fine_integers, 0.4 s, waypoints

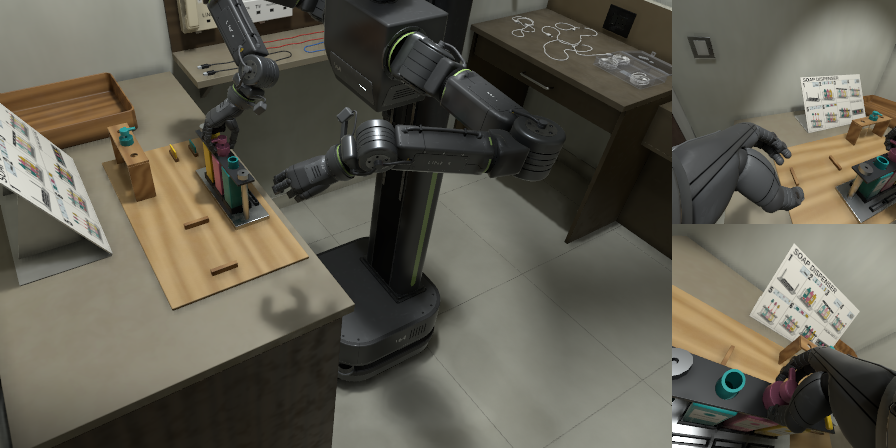R 461 -20 960, -1 0 -100, 94 -33 -1, 24, tips 12 21 104, 20 59 105, 4 57 105, -8 33 51, -17 33 46. L 440 297 1060, 0 -65 -76, -100 -1 0, 36, tips 12 -15 104, 20 -63 106, 5 -63 106, -9 -34 56, -18 -33 50. Base. Camera 818 1045 1698, -41 -63 -66, -86 51 4
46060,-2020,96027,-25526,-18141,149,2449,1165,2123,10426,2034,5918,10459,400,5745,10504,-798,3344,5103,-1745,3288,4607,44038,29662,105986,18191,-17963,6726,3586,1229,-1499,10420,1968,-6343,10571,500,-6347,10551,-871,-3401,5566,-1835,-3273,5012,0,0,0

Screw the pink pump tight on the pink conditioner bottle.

46115,-2163,96141,-30864,-6283,45,1252,1422,2851,10245,1926,6035,10485,482,5385,10409,-792,3385,4789,-1757,3289,4376,44018,29714,105964,18187,-17961,6729,3587,1277,-1433,10503,1968,-6338,10573,498,-6419,10549,-874,-3405,5564,-1816,-3270,5020,5,-3,-3
